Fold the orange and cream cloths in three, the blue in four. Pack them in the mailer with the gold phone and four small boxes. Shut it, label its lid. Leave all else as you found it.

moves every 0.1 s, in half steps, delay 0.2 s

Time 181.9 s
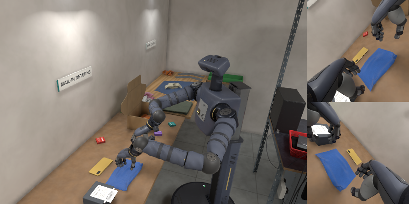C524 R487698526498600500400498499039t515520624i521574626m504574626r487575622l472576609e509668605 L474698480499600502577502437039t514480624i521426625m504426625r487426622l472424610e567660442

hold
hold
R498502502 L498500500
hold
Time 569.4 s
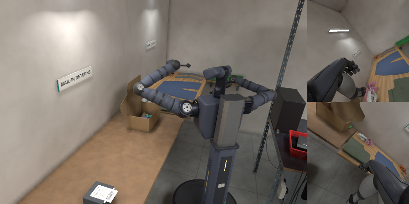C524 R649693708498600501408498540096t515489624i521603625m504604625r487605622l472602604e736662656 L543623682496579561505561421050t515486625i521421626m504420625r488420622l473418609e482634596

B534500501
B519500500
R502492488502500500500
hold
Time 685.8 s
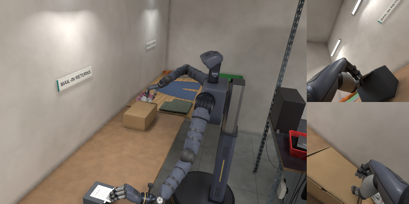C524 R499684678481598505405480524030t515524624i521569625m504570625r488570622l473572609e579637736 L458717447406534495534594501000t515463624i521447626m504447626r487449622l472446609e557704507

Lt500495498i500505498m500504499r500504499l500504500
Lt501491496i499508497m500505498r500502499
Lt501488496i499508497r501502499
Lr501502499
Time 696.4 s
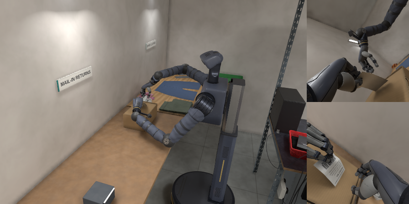C524 R489688689502600499406502534030t515524624i521569625m504570625r488570622l473572609e575636733 L478689663493537592486591462000t515461624i522450625m503449625r487452621l472451609e534712561

R481524458 L494520482490498504500
R483526458 L494518484488500504500
R487528466 L496518488486500504500t501491497i498508497m501504498
R492528476e480504482 L496516490488500504500
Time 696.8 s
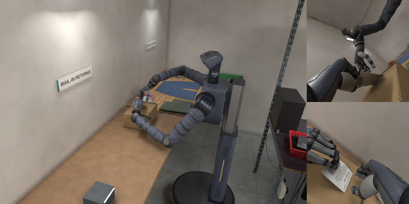C524 R485692682502600499406502534030t515524624i521569625m504570625r488570622l473572609e569638729 L477693660492542590484589457000t515461624i522450625m503449625r487452621l472451609e533712559

R496518486e490498490 L500510496492500502500
Re496498496
hold
hold
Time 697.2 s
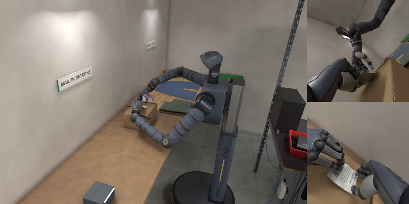C524 R484697677502600499406502534030t515524624i521569625m504570625r488570622l473572609e565639725 L477696659491549587483585450000t515461624i520450626m504450625r487452621l472451609e531710555

hold
hold
R500502500
R500506500
R500510500
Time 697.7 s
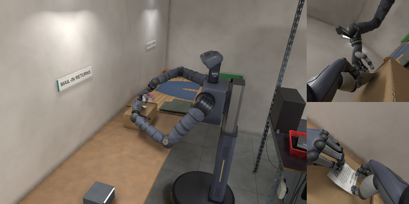C524 R484697677502600499406502534030t515524624i521569625m504570625r488570622l473572609e565639725 L477696659491549587483585450000t515461624i520450626m504450625r487452621l472451609e532710555

R500512498
R500512498
R500510498
R500510498
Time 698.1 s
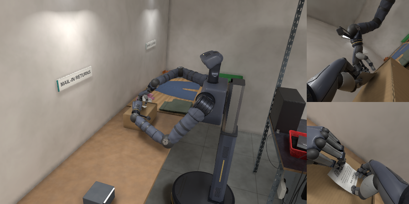C524 R484699677502600499406502534030t515524624i521569625m504570625r488570622l473572609e565640725 L477696659491549587483585450000t515461624i520450626m504450625r487452621l472451609e532710555

R502508498
R502508500
R500506500
R500506500
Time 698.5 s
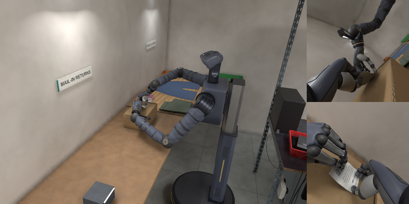C524 R484701677502600499406502534030t515524624i521569625m504570625r488570622l473572609e564641725 L477696659491549587483585450000t515461624i520450626m504450625r487452621l472451609e532710556

R500504500
R500506500
R500510500
R502512500i501501500
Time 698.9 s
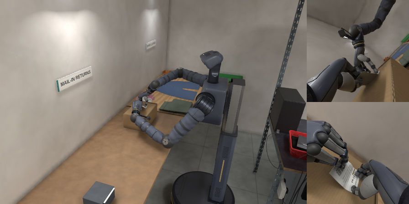C524 R484702677501600499406502534030t515524624i521569625m504570625r488570622l473572609e564642725 L477696659491549587483585450000t515461624i520450626m504450625r487452621l472451609e532710556

R500500500
hold
hold
hold
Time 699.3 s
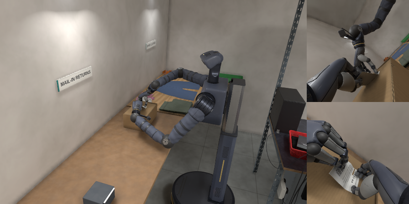C524 R484702677501600499406502534030t515524624i521569625m504569625r488570622l473572609e564642725 L477696659491549587483585450000t515461624i520450626m504450625r487452621l472451609e532710556

Ri500501501
hold
R502502500
hold
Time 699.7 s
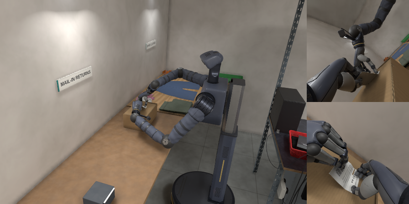C524 R483702677502600499406502534030t515524624i521569625m504569625r488570622l473572609e564642725 L477696659491549587483585450000t515461624i520450626m504450625r487452621l472451609e532710555

R502504500 L500500498
R500506500i499501500
R500508500 L498500498t501494498i500505498m500502499
Lt500499500i500501500m500501500
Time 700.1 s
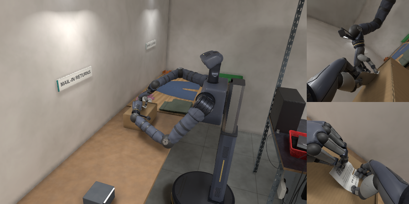C524 R484702677501600499406502534030t515524624i521569626m504569625r488570622l473572609e564642725 L477696659491549587483585450000t515461624i520450626m504450625r487452621l472451609e532710555

L498498498t500501500i500499500m500499500r500499500l500499500
Ri500501500 Lt500503500i500497500m500497500r500497500l500497500
Lt500504500i500493501m500496500r500496500l500496500
Lt500505500i500493500m500492500r500492500l500493500
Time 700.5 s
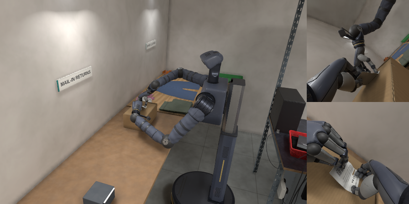C524 R483702677501600499406501534030t515524624i521569625m504569625r488570622l473572609e564642725 L477696659491549587483585450000t515462624i521449626m504449625r487452621l472451609e532710555

Lt500511500i500489500m500489500r500487501l499488500
Lt500511499i500491499r500488501l500488500
Lt499510499i500494499
Rm499500500 Li500498500l501495500
